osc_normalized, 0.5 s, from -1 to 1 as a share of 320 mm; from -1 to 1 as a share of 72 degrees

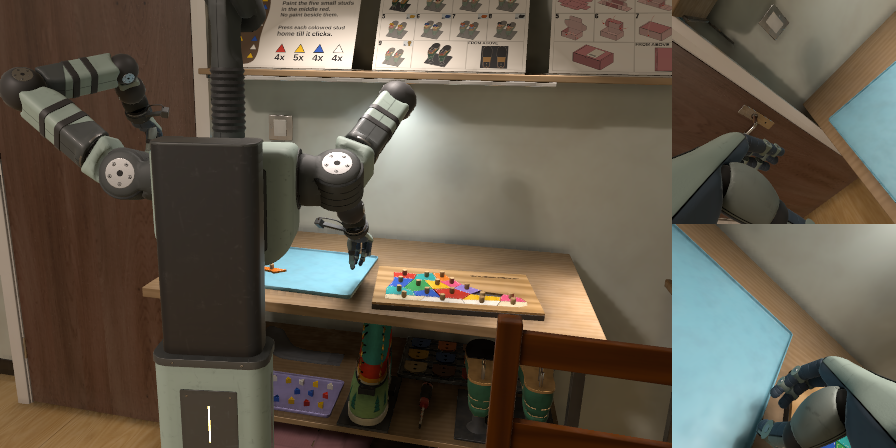R 414 -244 844, 5 7 -100, 92 -38 2, 22, tips 13 22 105, 20 57 106, 5 56 105, -9 34 55. L 440 300 1116, 0 0 -100, -100 0 0, 81, tips 13 10 103, 18 -89 104, 3 -89 105, -11 -90 102. Base. Camera -1097 -281 1364, 96 6 -26, 6 -100 2

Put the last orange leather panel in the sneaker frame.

[0.121, 0.370, -0.002, -0.047, -0.003, 0.444, 0.44, 0.000, 0.000, 0.000, 0.000, 0.000, 0.000, 0.000, 0.000, 0.000, 0.000, 0.000, 0.000, 0.000, 0.001, 0.000, 0.000, 0.000, 0.000, -1.00, 0.000, 0.000, 0.000, 0.000, 0.000, 0.000, 0.000, 0.000, 0.000, 0.000, 0.000, 0.000, 0.000, 0.000, 0.000]
